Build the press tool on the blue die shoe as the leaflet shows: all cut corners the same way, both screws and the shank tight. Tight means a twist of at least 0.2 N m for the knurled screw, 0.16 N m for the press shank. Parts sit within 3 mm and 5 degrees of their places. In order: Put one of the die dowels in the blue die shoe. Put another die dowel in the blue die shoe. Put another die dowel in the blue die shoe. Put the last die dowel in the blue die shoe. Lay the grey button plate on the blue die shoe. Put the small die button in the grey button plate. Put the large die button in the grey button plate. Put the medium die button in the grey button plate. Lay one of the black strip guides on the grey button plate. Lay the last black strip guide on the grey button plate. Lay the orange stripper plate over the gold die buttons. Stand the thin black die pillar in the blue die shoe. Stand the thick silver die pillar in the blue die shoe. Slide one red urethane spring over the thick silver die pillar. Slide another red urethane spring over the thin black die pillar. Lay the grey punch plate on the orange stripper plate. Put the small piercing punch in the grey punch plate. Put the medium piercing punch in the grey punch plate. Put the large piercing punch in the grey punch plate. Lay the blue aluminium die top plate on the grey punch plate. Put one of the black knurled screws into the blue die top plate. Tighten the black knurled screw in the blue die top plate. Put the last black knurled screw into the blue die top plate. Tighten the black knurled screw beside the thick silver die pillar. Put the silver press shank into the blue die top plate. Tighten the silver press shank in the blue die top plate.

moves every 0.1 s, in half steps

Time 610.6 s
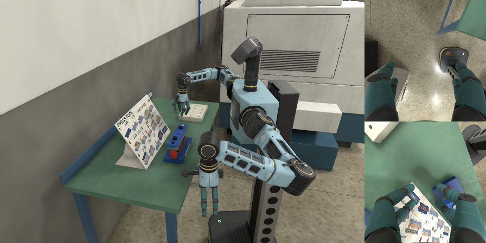C528 R493681619490599497565504424040t519472631i519528631m481528631r481472631e562631663 L518666415500600500498500600112t519566631i519434631m481434631r481566631e589640410

R512508582503450498500
R512508582503450498500
R512510582503450498500
R512508582502452496500
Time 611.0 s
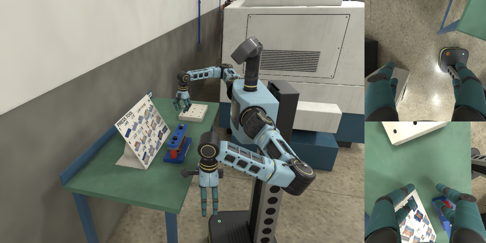C528 R495683634494600495586503449040t519472631i519528631m481528631r481472631e569629664 L518666415500600500498500600112t519566631i519434631m481434631r481566631e589640410

R512508582502452496500
R512508582500452497500
R512510582502450499500
R512508582502450499500e514502502
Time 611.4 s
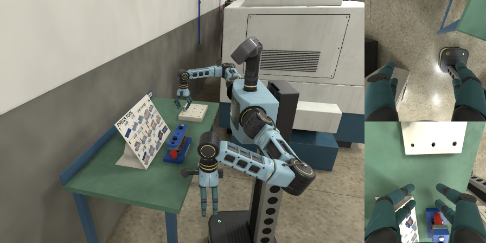C528 R497684647497600494597501475040t519472631i519528631m481528631r481472631e573628664 L518666415500600500498500600112t519566631i519434631m481434631r481566631e589640410

R512508582502450499500e508506501
R511508580500452497500
R511508580499452498500
R511508580499452498500
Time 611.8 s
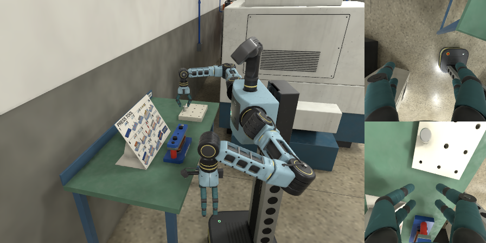C528 R498686661500600493600500503040t519472631i519528631m481528631r481472631e575629664 L518666415500600500498500600112t519566631i519434631m481434631r481566631e589640410

R512508582499452498500
R513510580499450498500
R513514580499450498500
R512522579497452500500
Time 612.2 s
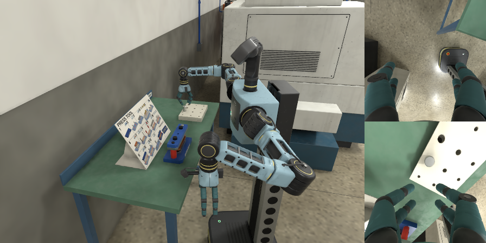C528 R500688675503600491595499531040t519472631i519528631m481528631r481472631e573629664 L518666415500600500498500600112t519566631i519434631m481434631r481566631e589640410

R509550568498458501500
R508576557500466500500
R505578536500478500500
R503562518
